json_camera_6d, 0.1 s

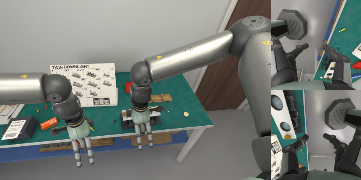R 19 171 607, 0 72 69, 24 68 -70, 41, tips 0 -30 145, 23 103 129, 0 29 146, -23 103 129. L -210 216 561, 0 72 69, -24 -67 70, 42, tips 0 31 145, 23 -101 131, 0 -29 147, -23 -101 131. Base. Head -15 44. Camera 1533, 0 -72 -69
{"right": {"position": [0.019, 0.171, 0.607], "rotation": [0.971, -0.163, 0.173, 0.238, 0.675, -0.698], "gripper": 0.041, "thumb": [0.000, -0.030, 0.145], "index": [0.023, 0.103, 0.129], "middle": [0.000, 0.029, 0.146], "ring": [-0.023, 0.103, 0.129]}, "left": {"position": [-0.210, 0.216, 0.561], "rotation": [-0.970, 0.169, -0.174, -0.242, -0.670, 0.701], "gripper": 0.042, "thumb": [0.000, 0.031, 0.145], "index": [0.023, -0.101, 0.131], "middle": [0.000, -0.029, 0.147], "ring": [-0.023, -0.101, 0.131]}, "base": [0.000, 0.000, 0.000], "head": [-0.254, 0.762]}

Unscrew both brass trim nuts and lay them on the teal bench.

{"right": {"position": [0.019, 0.171, 0.605], "rotation": [0.971, -0.164, 0.174, 0.239, 0.676, -0.697], "gripper": 0.042, "thumb": [0.000, -0.030, 0.145], "index": [0.023, 0.103, 0.129], "middle": [0.000, 0.029, 0.146], "ring": [-0.023, 0.103, 0.129]}, "left": {"position": [-0.210, 0.216, 0.560], "rotation": [-0.970, 0.169, -0.174, -0.242, -0.671, 0.701], "gripper": 0.042, "thumb": [0.000, 0.031, 0.144], "index": [0.023, -0.104, 0.128], "middle": [0.000, -0.029, 0.146], "ring": [-0.023, -0.104, 0.128]}, "base": [0.043, -0.036, -0.022], "head": [-0.254, 0.762]}
